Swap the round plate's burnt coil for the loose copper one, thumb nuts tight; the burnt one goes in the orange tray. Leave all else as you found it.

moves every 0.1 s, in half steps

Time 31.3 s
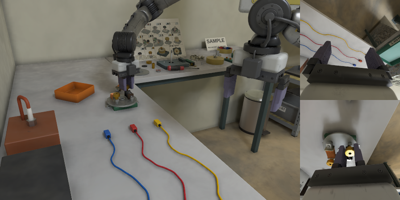C524 R476587470500600500577500564023e497515545 L557555372500600500575500433094e631533349

R498500500500384502500
R498500500500384500500
R498500500500382500500
R498500500498382500500
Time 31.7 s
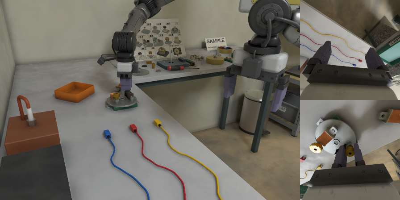C524 R476587470500600500494500600023e494511544 L557555372500600500575500433094e631533349

R498500500500382500500
R498500500500382500500
R498500500498384500500
R498500500498392500510
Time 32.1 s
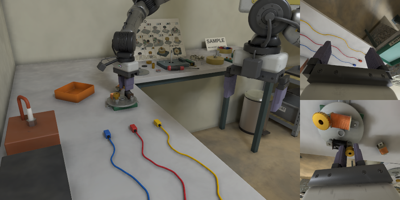C524 R476587470500600500422500562023e493509543 L557555372500600500575500433094e631533349

R498500500500430500508
R498502500500472500500
hold
R502500500498508500500
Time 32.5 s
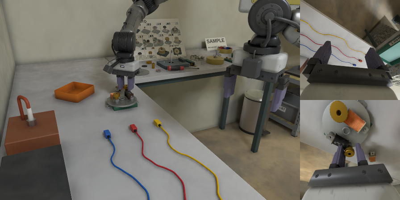C524 R475587470500600500406500535031e492508543 L556555372500600500575500433094e631533349

R502500500498544500500
R500500500500584500500
R500500500500606500500
R500500500500610500500
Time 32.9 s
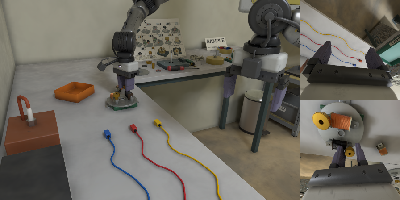C524 R475587470500600500434500575031e493509543 L556555372500600500575500433094e631533349

R502500500500610500500
R500500500500610500500e512518504
R500500500500610500500
R500502500500610500500
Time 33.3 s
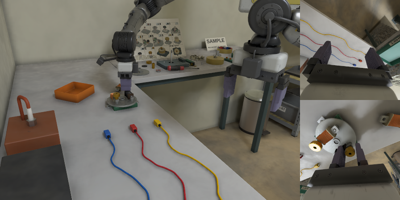C524 R475587470500600500507500600031e495512544 L556555372500600500575500433094e631533349

R500500500500610500500
R500500500500612500500
R500500500500612500500
R500500500500610500500
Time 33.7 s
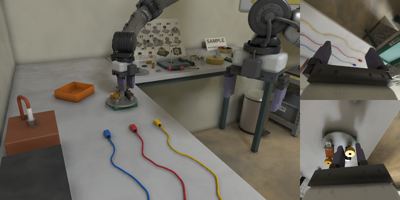C524 R475587470500600500576500564031e497515545 L556555372500600500575500433094e631533349

R500500500500610500500
R500500500500610500500
R500500500500610500500
R500500500500610500500
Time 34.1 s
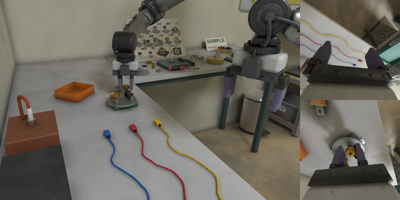C524 R475587470500600500600500491031e500519545 L556555372500600500575500433094e631533349

R500500500500612500500e522534500
R500500500500612500500
R502502500500612500500
R500500500500610500500
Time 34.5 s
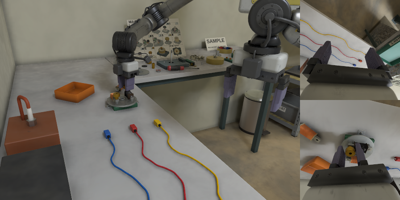C524 R475587470500600500563500423031e505526545 L557555372500600500575500433094e631533349

R500500498500610500500
R500500500500610500500
R500500500500610500500
R500500500500612500500
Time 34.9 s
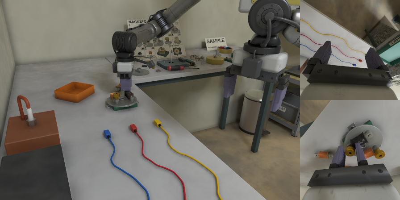C524 R475587470500600500499500400031e511535544 L556555372500600500575500433094e631533349

R500500500500612500500
R500502500500604500500
R502502500502566500500
hold
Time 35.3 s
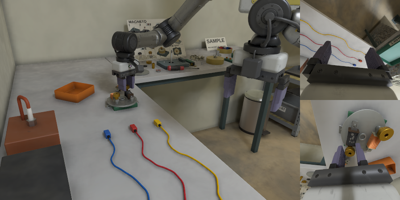C524 R475587470500600500431500427031e519544540 L557555372500600500575500433094e631533349

hold
R498500500500500500469
R500500500
hold
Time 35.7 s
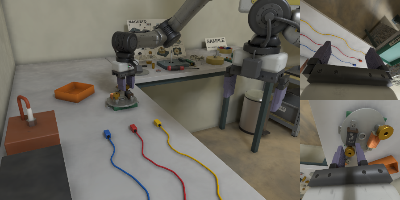C524 R475587470500600500428500431031e519544539 L556555372500600500575500433094e631533349

hold
hold
hold
hold
hold
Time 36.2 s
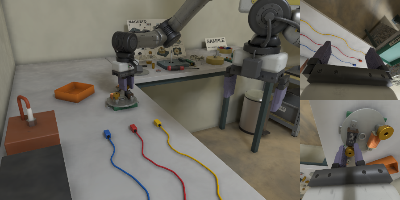C524 R476587470500600500428500431023e519544539 L556555372500600500575500433094e631533349

R500500500500456500500
R500500500500412500500
R500500500500390500500
R500500500500388500500
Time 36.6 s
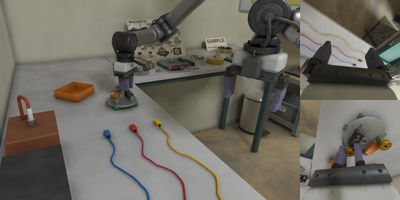C524 R475587470500600500470500405023e513537542 L556555372500600500575500433094e631533349

R500500500500388500500
R500500500500390500500
R500500500500390500500
R500500500500390500500
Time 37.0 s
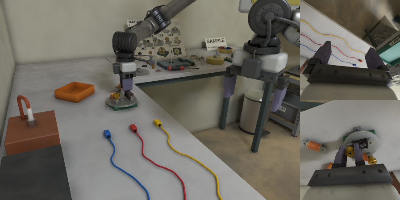C524 R475587470500600500546500411023e506528545 L556555372500600500575500433094e631533349

R500500500500388500500
R500500502500388500500
R500500502500388500500
R500500502500390500500
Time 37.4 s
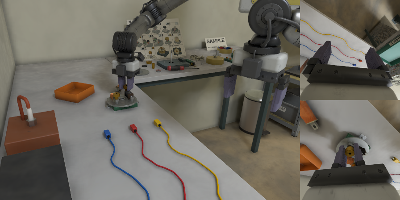C524 R476587470500600500596500472023e501521545 L556555372500600500575500433094e631533349

R500500500500390500500
R500500500500390500500
R500500500500388500500
R498500500500390500500
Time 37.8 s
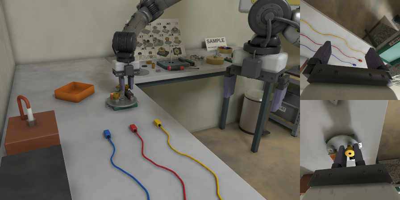C524 R476587470500600500588500548023e497516545 L556555372500600500575500433094e631533349

R498498500500390500500
R498498502500390500500
R498498502500388500500
R498496500500390502500
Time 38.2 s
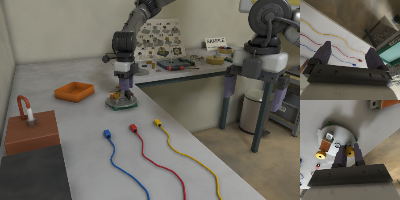C524 R476587470500600500527500596023e495512544 L557555372500600500575500433094e631533349

R498496500500390502500
R498496500500390500500
R498496500500390500500
R500496500500390500500
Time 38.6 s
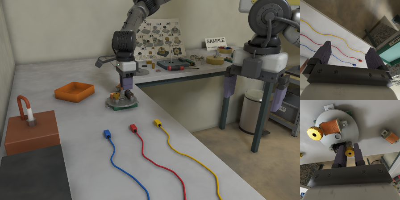C524 R476586470500600500451500587023e493509544 L557555372500600500575500433094e631533349

R500496500500388500500
R500498500500396500500
R500498500500434500500
R500500500500474500500
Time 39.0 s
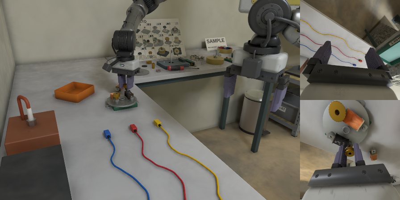C524 R476586470500600500407500537023e492507543 L556555372500600500575500433094e631533349

hold
hold
R498490500500500500500
R496480502500502500500
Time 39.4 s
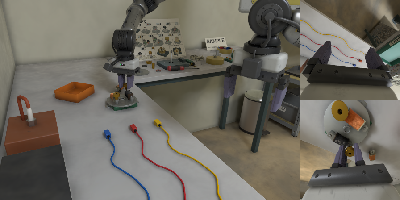C524 R476585470500600500406500535023e492507543 L557555372500600500575500433094e631533349

R482476504500512500500
R470482508500522500500
R462488509500532500500
R460494511500536500500
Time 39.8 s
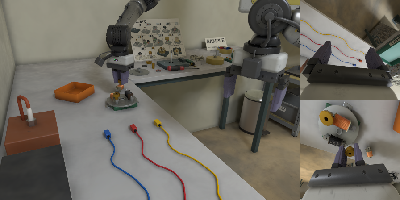C524 R469581472500600500414500551023e491504544 L556555372500600500575500433094e631533349

R458498511500538500500
R458500509500538500500
R460500509500536502500
R460500509500536502500
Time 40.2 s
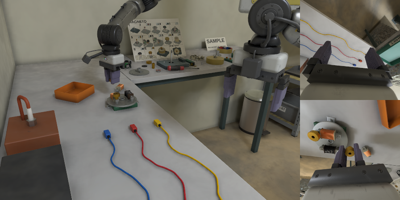C524 R461581474500600500430500572023e491504544 L556555372500600500575500433094e631533349

R460502509500538500500
R460504509500538500500
R462512509500536500500
R468522507500536500500
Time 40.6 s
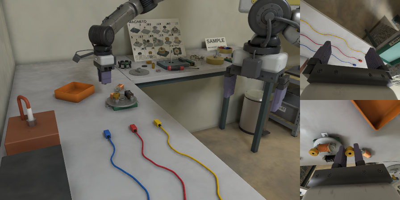C524 R453583476500600500452500588023e491506542 L556555372500600500575500433094e631533349

R476532506500538500500
R482536504500538502500
R488540504500536502500
R492540504500536500500
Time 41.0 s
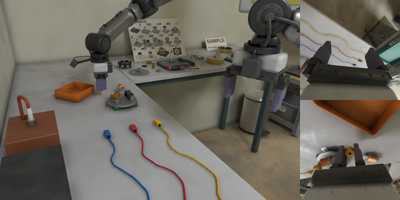C524 R449591477500600500477500597023e492512539 L556555372500600500575500433094e631533349

R496538502500536500500
R498536500500532500500
R500528500500520500500
R500518500500508500515
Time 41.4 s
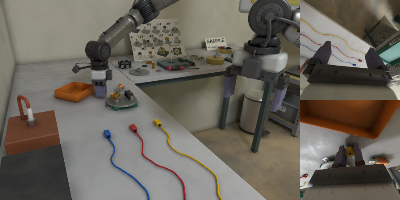C524 R449597477500600500496500600023e493516537 L557555372500600500575500433094e631533349

R500508500
hold
R500502500
hold
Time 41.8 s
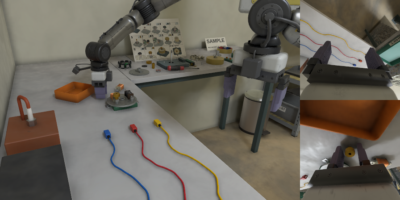C524 R449598477500600500496500600038e493517536 L556555372500600500575500433094e631533349

hold
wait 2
R500488500
R500476500500502500500
R500460500500514500500
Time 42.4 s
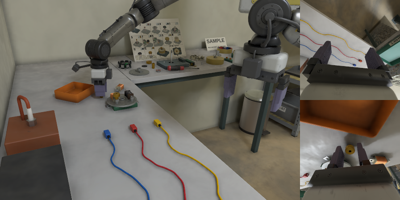C524 R449595477500600500498500600038e493516537 L556555372500600500575500433094e631533349

R504452500500526500500
R508450498500534500500
R514452494500538500500
R524460488500540500500
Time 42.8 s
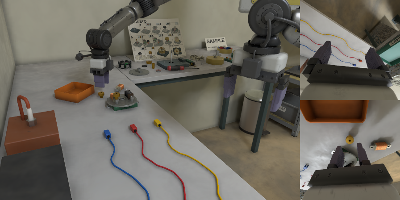C524 R451584476499600500523500597038e492510541 L556555372500600500575500433094e631533349

R534468485500540500500
R542482483500540498500
R546492481500540498500
R548498479500540500500
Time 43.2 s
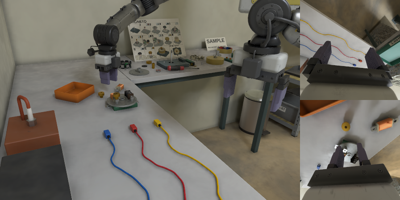C524 R460581472500600500549500587038e492509542 L556555372500600500575500433094e631533349

R548500477500540500500
R548500479500540500500
R546500479500538498500
R546502479500538498500e510522498
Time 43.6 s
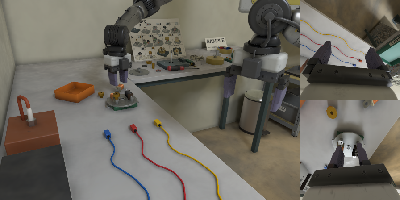C524 R469581468500600500572500570038e493511542 L556555372500600500575500433094e631533349

R546506479500540500500e512528496
R546516481500540500500
R538526485500538500500
R522536490500528500500
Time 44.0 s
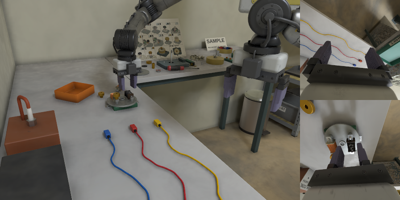C524 R478585464500600500588500547038e496517541 L556555372500600500575500433094e631533349

R508542496500518500500
R502538500
R502530500
R500516500500500500500
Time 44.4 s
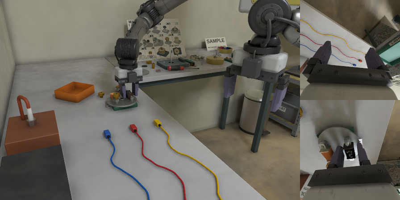C524 R479592464500600500590500543038e498522540 L556555372500600500575500433094e631533349

hold
R498500500
R500500500500500500462
R500500500
hold
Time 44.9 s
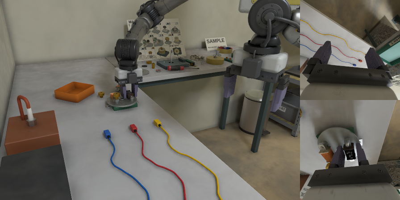C524 R479592464500600500590500543029e498522540 L556555372500600500575500433094e631533349

hold
hold
hold
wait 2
R500488500
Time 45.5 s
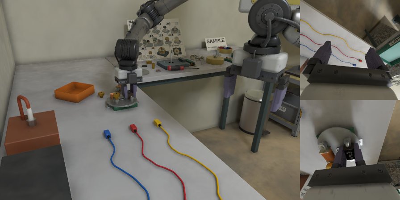C524 R479592464500600500590500543024e498522540 L557555372500600500575500433094e631533349

R500474500
R496458500500504500500
R490450502500510500500
R472450508500514500500
